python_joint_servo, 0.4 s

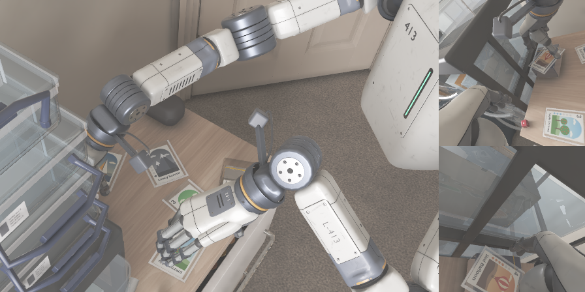R joints 67 -1 -56 38 38 -56 19, 635 7 85, 0 0 -100, 96 29 0, 89, tips 15 -4 125, 23 99 126, 7 101 126, -10 41 64, -21 39 57. L joints 38 39 -36 123 31 -98 47, 448 147 154, 0 0 -100, -100 0 0, 96, tips 15 12 123, 21 -106 124, 4 -106 125, -13 -107 122, -28 -104 102. Torso joints 345. Camera 586 525 880, -22 -59 -78, -97 22 11
right.servo_j([1.166, -0.021, -0.974, 0.672, 0.666, -0.973, 0.323])
right.gripper.move(0.089)
right.move_thumb(0.015, -0.004, 0.125)
right.move_index(0.023, 0.099, 0.126)
right.move_middle(0.007, 0.101, 0.126)
right.move_ring(-0.010, 0.041, 0.064)
right.move_little(-0.021, 0.039, 0.057)
left.servo_j([0.662, 0.675, -0.623, 2.154, 0.549, -1.708, 0.821])
left.gripper.move(0.096)
left.move_thumb(0.015, 0.012, 0.123)
left.move_index(0.021, -0.106, 0.124)
left.move_middle(0.004, -0.106, 0.125)
left.move_ring(-0.013, -0.107, 0.122)
left.move_little(-0.028, -0.104, 0.102)
torso.move(0.345)

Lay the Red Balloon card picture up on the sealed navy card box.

right.servo_j([1.132, 0.217, -0.984, 1.198, 0.685, -1.249, 0.493])
right.gripper.move(0.096)
right.move_thumb(0.015, -0.010, 0.123)
right.move_index(0.023, 0.104, 0.125)
right.move_middle(0.006, 0.104, 0.126)
right.move_ring(-0.010, 0.041, 0.065)
right.move_little(-0.021, 0.040, 0.059)
